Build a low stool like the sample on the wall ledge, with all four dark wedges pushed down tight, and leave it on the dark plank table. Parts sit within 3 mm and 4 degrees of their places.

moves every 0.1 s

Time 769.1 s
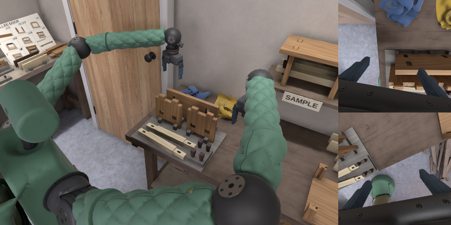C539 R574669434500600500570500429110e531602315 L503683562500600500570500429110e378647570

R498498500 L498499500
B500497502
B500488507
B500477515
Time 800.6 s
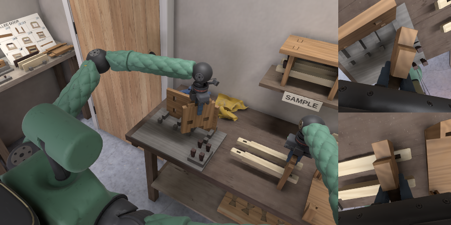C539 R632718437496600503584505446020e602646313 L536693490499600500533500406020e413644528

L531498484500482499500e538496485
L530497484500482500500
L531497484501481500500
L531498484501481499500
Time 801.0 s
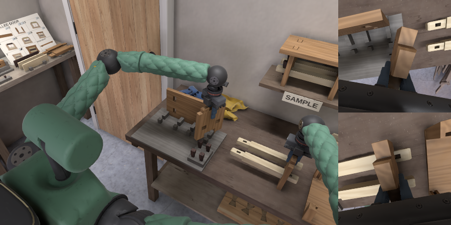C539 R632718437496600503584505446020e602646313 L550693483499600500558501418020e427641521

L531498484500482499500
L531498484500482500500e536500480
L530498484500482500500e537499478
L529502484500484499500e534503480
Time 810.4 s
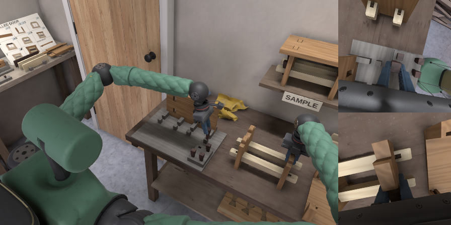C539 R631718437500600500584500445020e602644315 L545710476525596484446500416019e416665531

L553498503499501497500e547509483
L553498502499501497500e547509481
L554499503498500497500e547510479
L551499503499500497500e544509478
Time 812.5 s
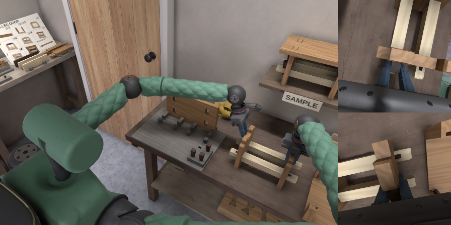C539 R631718437500600500584500445020e602644314 L590715476530593480445500416019e450672516

L498505500
L498505500
hold
L499503500
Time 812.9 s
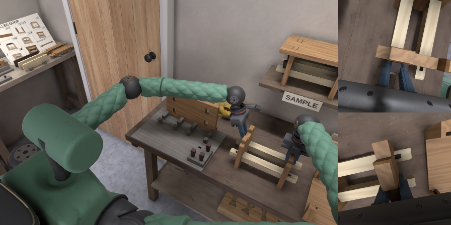C539 R631718437500600500584500445020e602644315 L590716476531593480445500416019e449673516

hold
hold
L499507500
L499513499
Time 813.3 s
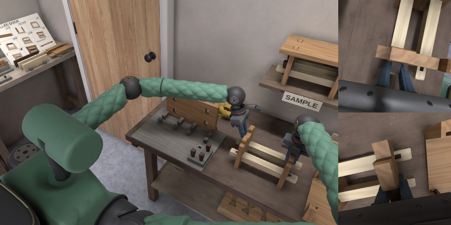C539 R631718437500600500584500445020e602644315 L590717476531593480445500416019e449673516

L500519499e506510496
L500522499
L500519499
L499515499
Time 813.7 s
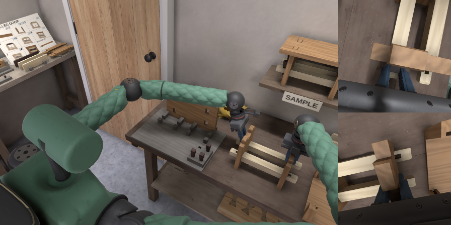C539 R631718437500600500584500445020e602644315 L590724476531593480445500417019e450676516

L499511500
L499511500
hold
hold
L499505500
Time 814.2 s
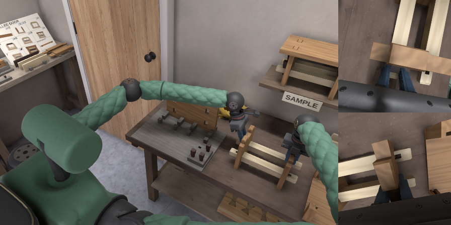C539 R631718437500600500584500445020e602644315 L590724476531593480445500417019e450677516

L499500500500500500521
L499498500
hold
hold
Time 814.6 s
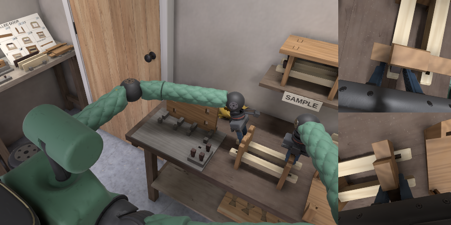C539 R631718437500600500584500445020e602644314 L591724476531593480445500417040e450677516

L497496499
L494489502
L489481504
L480477504501500501500e491490505
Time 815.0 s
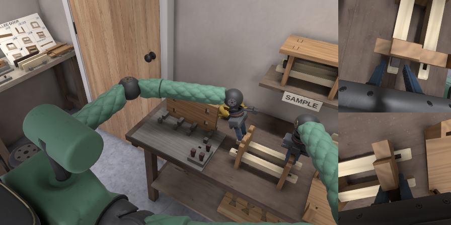C539 R631718437500600500584500445020e602644314 L587719477531593480445500416040e448675517

L470478501e482488510
L460489495501500502500e475495514
L452500490501499502500e471499516
L450506488501499503500
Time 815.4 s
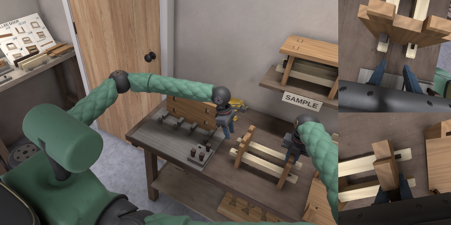C539 R631718437500600500584500445020e602644314 L570716475529594482446501416040e435670524

L451507488502500503500
L452507488502500503500
L454507488501500503500e476500510
L463505491501500503500
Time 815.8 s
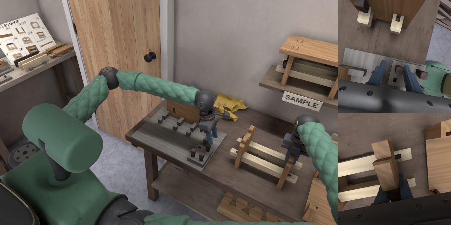C539 R631718437500600500584500445020e602644314 L550719470526595485446501416040e422669530

L477503494
L489501496
hold
L498499500
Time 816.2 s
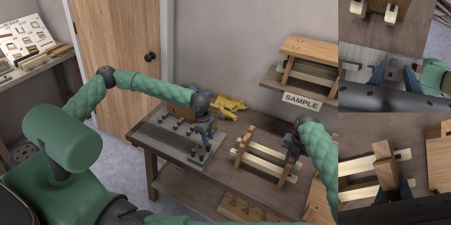C539 R631718437500600500584500445020e602644314 L546720469524596485446501416040e418668531

hold
hold
hold
L500507500
